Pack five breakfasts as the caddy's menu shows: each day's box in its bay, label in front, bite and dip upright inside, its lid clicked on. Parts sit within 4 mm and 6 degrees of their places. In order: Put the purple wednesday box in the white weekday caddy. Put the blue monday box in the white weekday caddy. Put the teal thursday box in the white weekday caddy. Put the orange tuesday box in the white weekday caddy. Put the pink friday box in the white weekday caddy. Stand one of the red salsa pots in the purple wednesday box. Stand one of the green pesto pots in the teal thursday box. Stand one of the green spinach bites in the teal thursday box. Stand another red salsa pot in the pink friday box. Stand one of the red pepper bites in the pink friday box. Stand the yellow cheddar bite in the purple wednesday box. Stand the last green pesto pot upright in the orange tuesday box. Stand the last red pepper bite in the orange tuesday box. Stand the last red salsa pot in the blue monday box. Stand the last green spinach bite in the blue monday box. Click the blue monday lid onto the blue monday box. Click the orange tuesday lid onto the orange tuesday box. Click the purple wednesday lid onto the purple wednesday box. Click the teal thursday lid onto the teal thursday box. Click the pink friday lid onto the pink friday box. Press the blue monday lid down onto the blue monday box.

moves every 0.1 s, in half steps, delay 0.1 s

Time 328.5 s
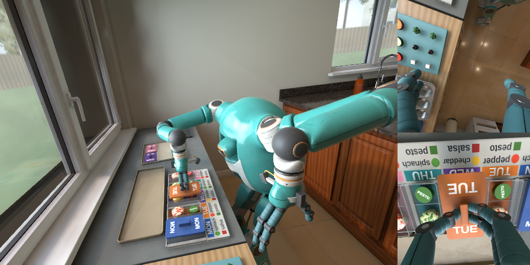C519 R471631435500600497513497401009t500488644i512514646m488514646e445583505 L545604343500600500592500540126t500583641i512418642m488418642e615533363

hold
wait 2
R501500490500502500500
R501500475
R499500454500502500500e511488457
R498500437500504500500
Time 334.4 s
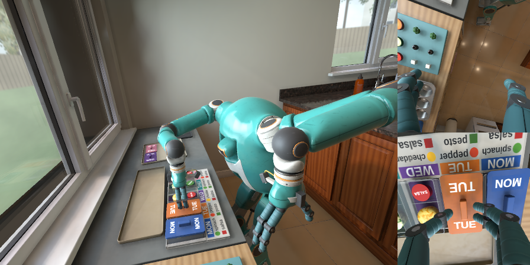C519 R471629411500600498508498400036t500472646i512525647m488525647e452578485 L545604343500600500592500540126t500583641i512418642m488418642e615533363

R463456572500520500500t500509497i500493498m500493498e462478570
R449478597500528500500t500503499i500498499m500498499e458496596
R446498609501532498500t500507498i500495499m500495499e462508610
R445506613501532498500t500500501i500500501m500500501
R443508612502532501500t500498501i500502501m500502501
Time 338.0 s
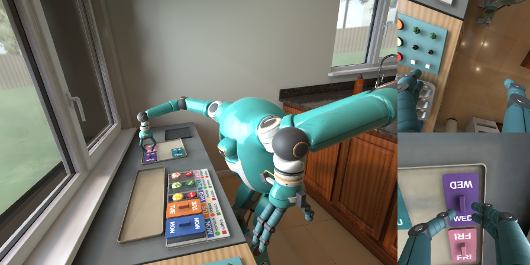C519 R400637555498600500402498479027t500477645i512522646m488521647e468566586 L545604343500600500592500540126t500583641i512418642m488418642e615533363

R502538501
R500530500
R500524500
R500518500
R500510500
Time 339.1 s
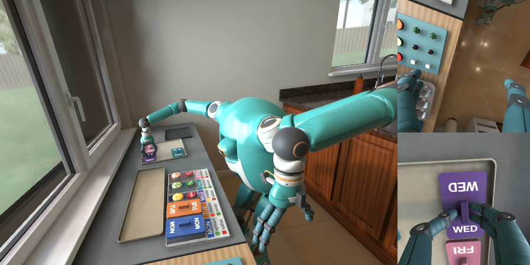C519 R400645555498600500402498479020t500481645i512518646m488517647e468569585 L545604343500600500592500540126t500583641i512418642m488418642e615533363

Rt500504500i500496500m500495500
Rt500504500i500496500m500495500
Rt500504500i500496500m500501500
Rt500504500i500496500
Rt500499500i500498500m500499499
Rt500505498i500496498m500493498
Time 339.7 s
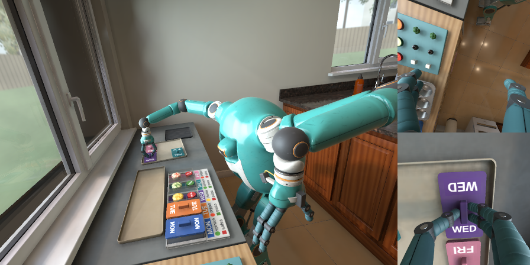C519 R400645555498600500402498479012t500485646i512514647m488515647e468569585 L545604343500600500592500540126t500583641i512418642m488418642e615533363

Rt500511495i500491496m500488496
Rt500516493i500489495m500487495
hold
hold
R500488500i500489496
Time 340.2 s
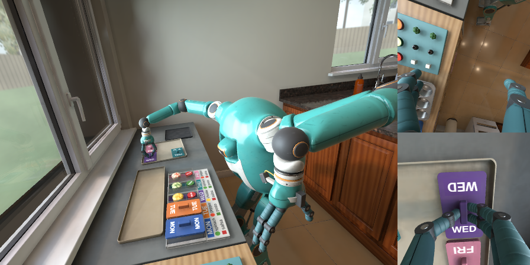C519 R400645555498600500402498479009t500486645i512513646m488512646e468569585 L545604343500600500592500540126t500583641i512418642m488418642e615533363

R500472500
R500448500
R504432493500498500500
R523436467501486498500
R547452437501472498500
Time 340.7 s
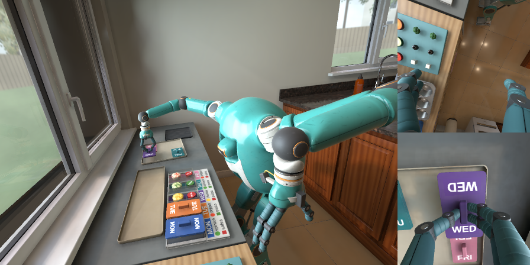C519 R402632552498600500403498474009t500486645i512513646m488512646e469564586 L545604343500600500592500540126t500583641i512418642m488418642e615533363

R561476416500462500500
R569492404500458500500
R573502399501456498500e486502490
R573504397498454499500
R575504399498454499500
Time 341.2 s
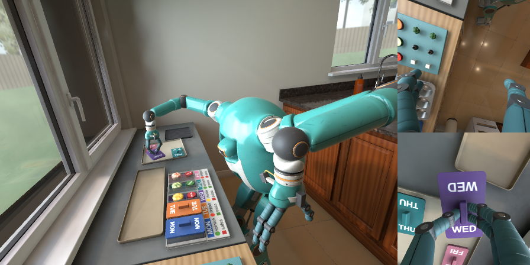C519 R420629526498600499421498439009t500486645i512513646m488512646e468563585 L545604343500600500592500540126t500583641i512418642m488418642e615533363

R575504399501454498500
R573504399501456498500
R571504398498456499500
R573504399498454499500
R573504399500454500500
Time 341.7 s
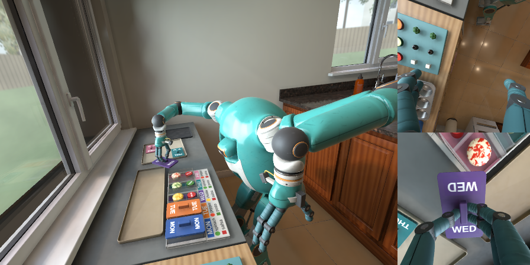C519 R441630497499600498454498411009t500486645i512513646m488512646e456573572 L545604343500600500592500540126t500583641i512418642m488418642e614533363

R573504399500456500500e448534409
R571504398499456498500
R570504400499456498500
R569502404500458500500
R559502416500464500500
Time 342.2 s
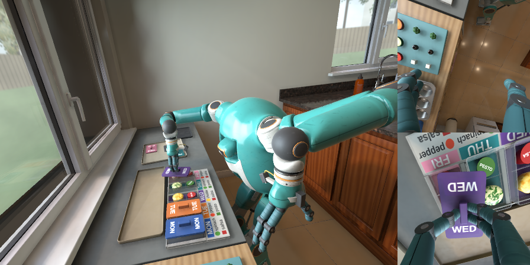C519 R460631469500600498495498400009t500486645i512513646m488512646e444582543 L545604343500600500592500540126t500583641i512418642m488418642e615533363

R548502433498470499500
R532502457498480499500
R518500476500488500500
R508500488
R504500493498498499500
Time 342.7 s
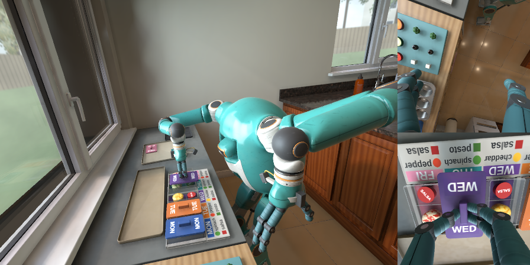C519 R468631458500600498512498401009t500486645i512513646m488512646e442584529 L545604343500600500592500540126t500583641i512418642m488418642e615533363

hold
hold
hold
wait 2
R499500489
R497500474502500501500
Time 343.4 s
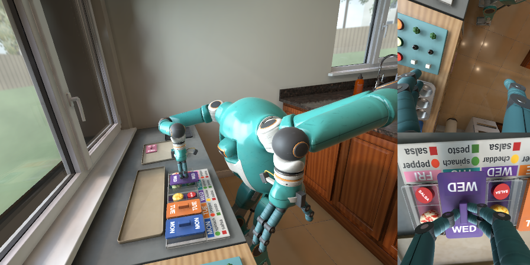C519 R468631458501600497512497401009t500486645i512512646m488512646e442585528 L545604343500600500592500540126t500583641i512418642m488418642e615533363

R498500453
R497500434500498500500
R496500424
R496502424
R496508438
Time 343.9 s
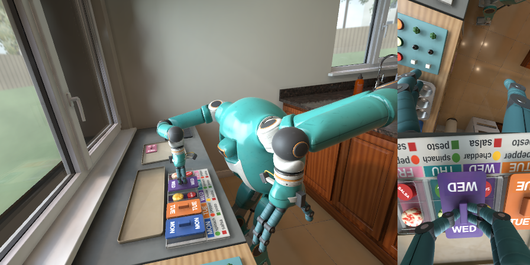C519 R467631442500600499513498401009t500486645i512512646m488512646e443585511 L545604343500600500592500540126t500583641i512418642m488418642e615533363

R496514457
R498518479
R500518494
R500516500
R500512500
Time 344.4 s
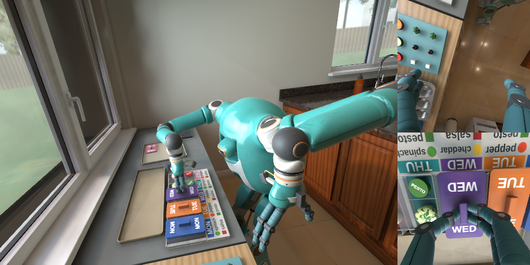C519 R467636434500600498513498401009t500486645i512513646m488512646e445587506 L545604343500600500592500540126t500583641i512418642m488418642e615533363

R500508500
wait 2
R500506500
R500510500
R500516500
R500520500
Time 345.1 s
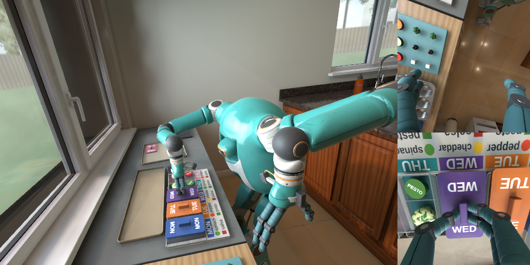C519 R467637434500600498513498401009t500487645i512512646m488512646e445587506 L545604343500600500592500540126t500583641i512418642m488418642e615533363

R500524500
R500528500
hold
hold
R500518500
R500510500
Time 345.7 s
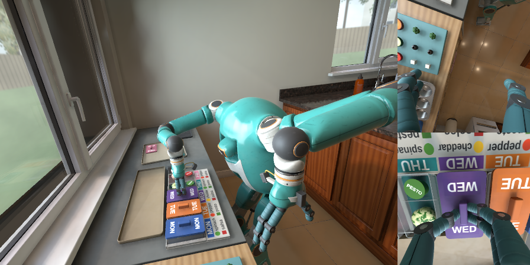C519 R467638434500600498513498401009t500486644i512512646m488512646e445588506 L545604343500600500592500540126t500583641i512418642m488418642e614533363

R500502500
R500496500
R500494500
R500492500
hold
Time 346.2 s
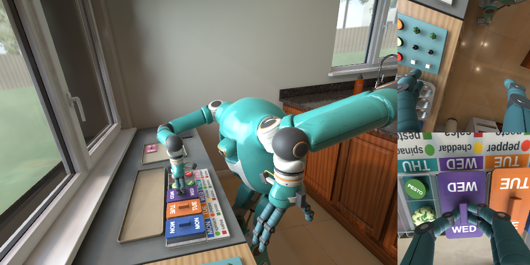C519 R467637434500600498513498401009t500486645i512512646m488512646e445587506 L545604343500600500592500540126t500583641i512418642m488418642e615533363

hold
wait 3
R501504498
R502508499t500511496i500492497m500491497
Rt500504499i500497499m500497499
Rt500499500i500501500m500501500
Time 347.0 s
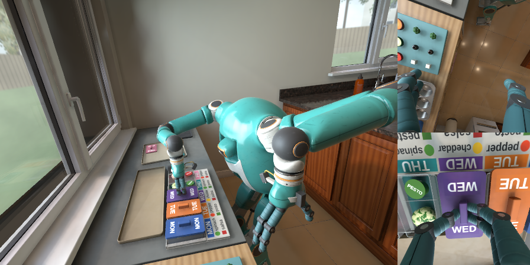C519 R467637434500600498513498401009t500486645i512513646m488512646e445588506 L545604343500600500592500540126t500583641i512418642m488418642e615533363

Rt500498500i500502500m500502500
Rt500497500i500503500m500503500
Rt500496500i500504500m500504500
Rt500489500i500510500m500510500
Rt500487500
Rt500488500m500507500
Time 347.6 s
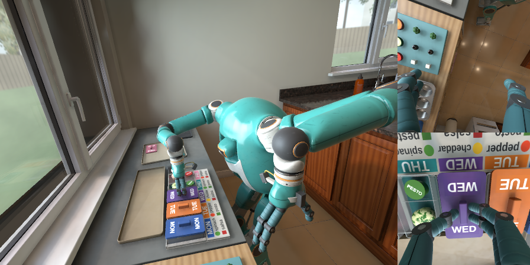C519 R467637434500600498513498401024t500479645i512520646m488520646e445588506 L545604343500600500592500540126t500583641i512418642m488418642e615533363

Rt500491500
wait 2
Rt500500501
Rt500501501
Rt500502501
Rt500503500
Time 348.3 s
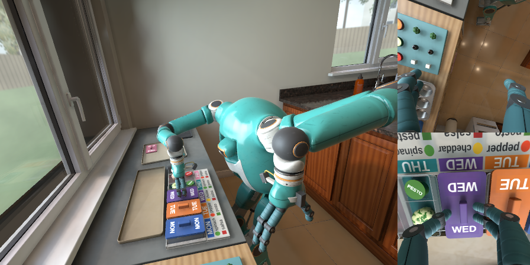C519 R467637434500600498513498401039t500469646i512524646m488524646e445587506 L545604343500600500592500540126t500583641i512418642m488418642e615533363

R501496498t500503500
R501484498t500504500
R500462500t500503500
R499438502e494460498
R495434524500506500500e487442521
R488448561500520500500t500505499i500497500m500496500e479444561
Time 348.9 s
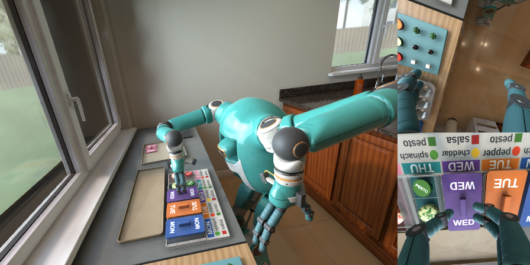C519 R467627434500600498513498401034t500473646i512525646m488524646e444579507 L545604343500600500592500540126t500583641i512418642m488418642e615532363

R481474597501532498500t500504500i500498500m500497500e481470597
R478496614501536498500t500505498i500497499m500497499e489494618
R477510623500540500500t500501500i500499500m500499500e502500630
R477516625502542501500t500505499i500496500m500496500
R477516625502540501500t500509498i500493499m500493499
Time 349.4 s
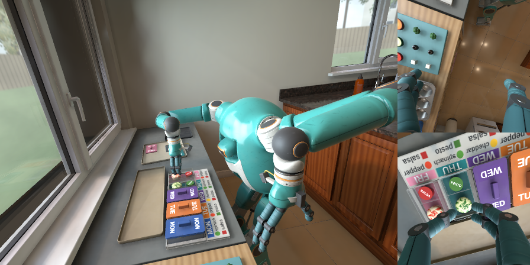C519 R462623463499600497480497402027t500478645i512522646m488521646e443575539 L545604343500600500592500540126t500583641i512418642m488418642e615533363

R477516625501540498500t500501500i500499500m500499500
R477514623501540498500t500496502i500503501m500503501
R477514625502542501500t500493502i500504501m500505501
R478512625502542501500t500496501
R479510623501540498500
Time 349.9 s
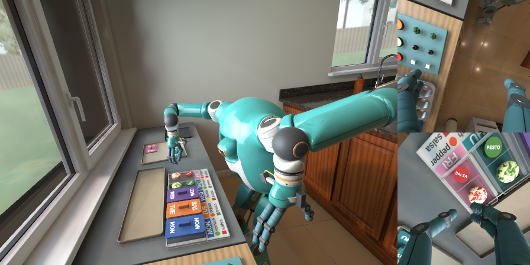C519 R455627497499600498444497417026t500478645i512521646m488521647e460567577 L545604343500600500592500540126t500583641i512418642m488418642e615533363

R481508624501540498500
R481506624502540501500
R483504624502542501500
R485504625500542500500
R485502625500540500500
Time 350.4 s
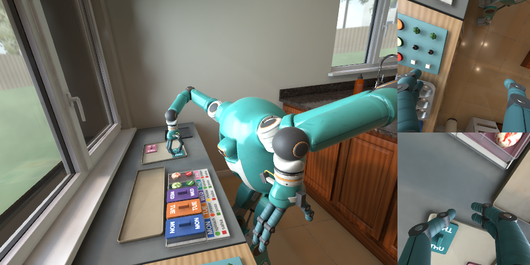C519 R451629532499600498417498445028t500477645i512522646m488522647e489541593 L545604343500600500592500540126t500583641i512418642m488418642e615533363

R483500624502540501500
R486502613502538501500e557456497
R490506595500532500500
R492512567500522500500
R496516534500512500500
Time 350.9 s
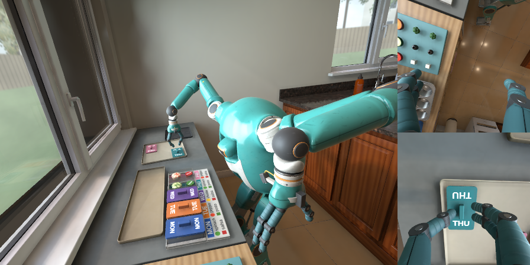C519 R447630562498600499403498475028t500477645i512522646m488522647e503530592 L545604343500600500592500540126t500583641i512418642m488418642e615533363

R498514512
R499508504
R499504502
R500502500
hold
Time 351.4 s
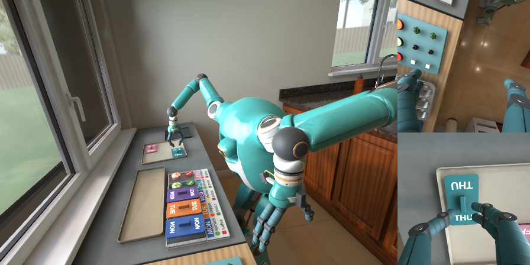C519 R447633565498600499402498478028t500477645i512522646m488522647e502530593 L545604343500600500592500540126t500583641i512418642m488418642e615533363

hold
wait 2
R500508500
R500518500502502501500
R499530502
R501538502
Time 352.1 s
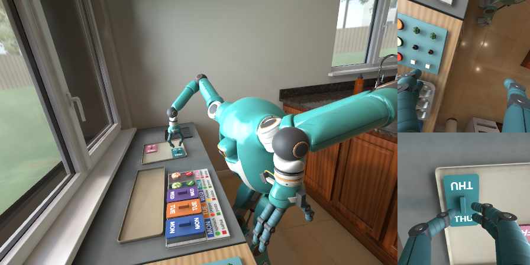C519 R447636565498600500402498479028t500477645i512522646m488522647e500532593 L545604343500600500592500540126t500583641i512418642m488418642e615533363

R501536502
R500530500
R498524499
R500518500
hold
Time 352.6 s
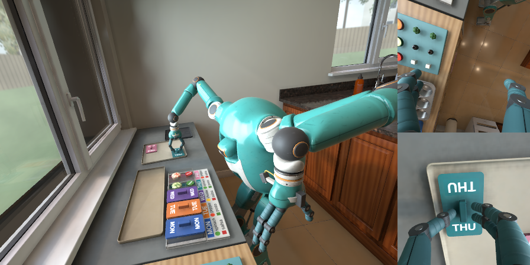C519 R447644565498600500402498479028t500477645i512522646m488522647e496535593 L545604343500600500592500540126t500583641i512418642m488418642e615533363

R500502500
Rt500504500i500496500m500496500
Rt500505500i500495500m500495500
Rm500495500
Rt500505500i500495500m500495500
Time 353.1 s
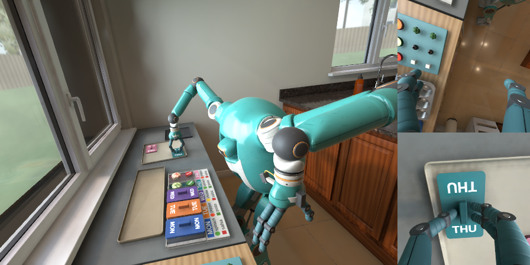C519 R447645565498600500402498479021t500481645i512518646m488519647e496535593 L545604343500600500592500540126t500583641i512418642m488418642e615533363

Rt500505500i500495500m500495500
Rt500505500i500495500m500495500
Rt500505500i500495500m500495500
Rt500503499i500498499m500498499
R500502500t500508496i500494497m500493497
Rt500514493i500489495m500489495
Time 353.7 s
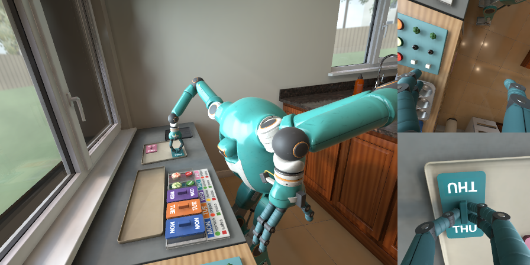C519 R447645565498600500402498479011t500486646i512514647m488514647e496535593 L545604343500600500592500540126t500583641i512418642m488418642e615533363

Rt500515493m500488495
Ri500488495m500488495
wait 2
R500488500
R500474500
R501452498
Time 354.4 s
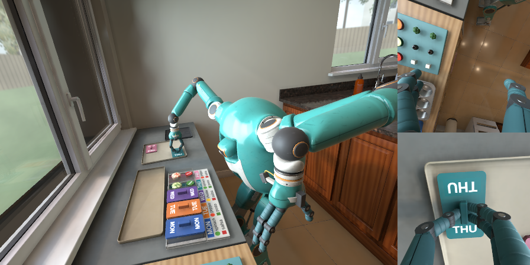C519 R447643565498600500402498479009t500487645i512513646m488513646e497534593 L545604343500600500592500540126t500583641i512418642m488418642e615533363

R502436492500496500500
R504440459500480500500
R507456423500462500500
R508480398500448500500
R509496388501442498500
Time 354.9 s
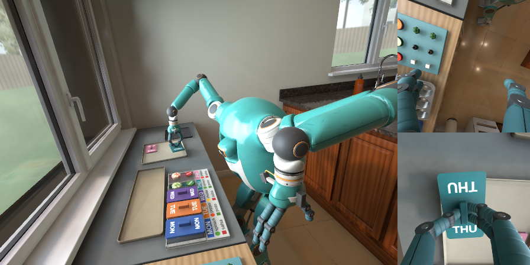C519 R448630553497600499408497460009t500487645i512513646m488513646e498533593 L545604343500600500592500540126t500583641i512418642m488418642e615533363

R510504384500442500500
R512504385500442500500
R517504384498440499500
R521504383498440499500e400600463
R529504385500442500500e399594442
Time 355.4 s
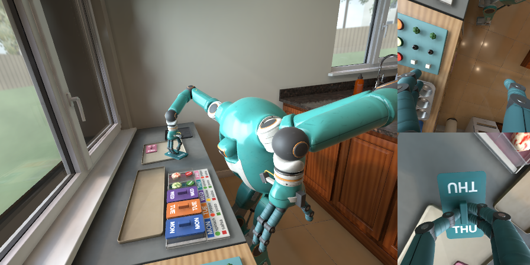C519 R452631521499600498444498417009t500487645i512513646m488513646e474557589 L545604343500600500592500540126t500583641i512418642m488418642e615533363

R533504387500442500500
R538504390498442499500
R538502395498444499500
R538502411500452500500
R532500428500462500500
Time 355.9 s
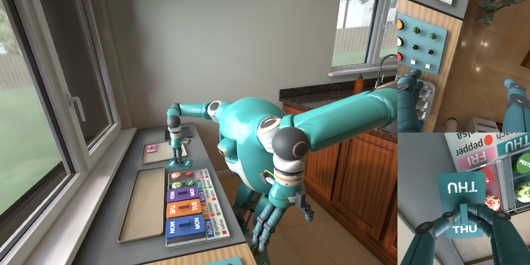C519 R461631491500600498495498400009t500487645i512513646m488513646e451577564 L545604343500600500592500540126t500583641i512418642m488418642e615533363

R522500455498476499500
R512500474498488499500
R505502489500494500500
R504502495
R501500498
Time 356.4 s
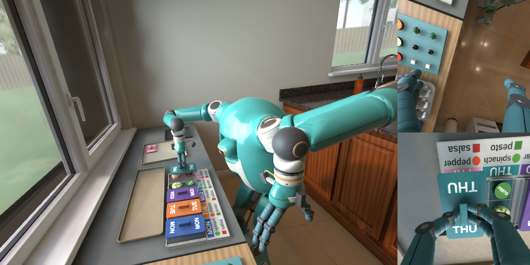C519 R466631482500600498512498401009t500487645i512513646m488513646e447580555 L545604343500600500592500540126t500583641i512418642m488418642e615533363

hold
hold
hold
hold
R502500488
R499500475
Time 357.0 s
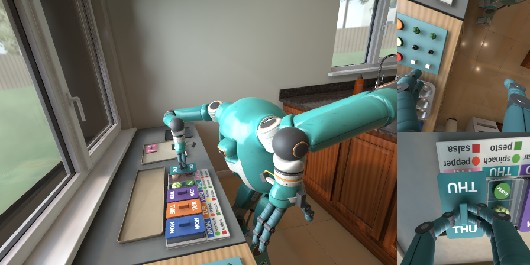C519 R466631481500600498512498401009t500487645i512513646m488513646e447580554 L545604343500600500592500540126t500583641i512418642m488418642e615533363

R498500453
R497500434
R498500424
R498500424
R498506437
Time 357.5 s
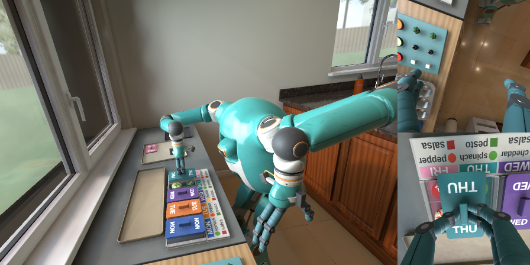C519 R465632463500600498512498401009t500487645i512513646m488513646e443584535 L545604343500600500592500540126t500583641i512418642m488418642e615533363

R499512456
R499516477
R500518494
R500516500
R500512500
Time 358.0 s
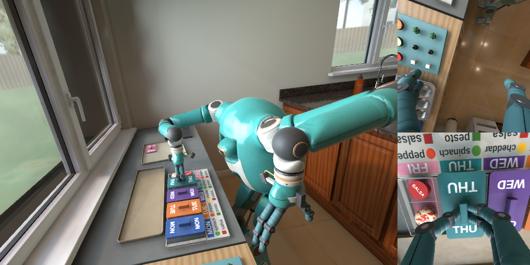C519 R465636457500600498512498401009t500487645i512513646m488513646e443587529 L545604343500600500592500540126t500583641i512418642m488418642e615533363

R500508500
hold
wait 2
R500504500
R500508500
R500514500
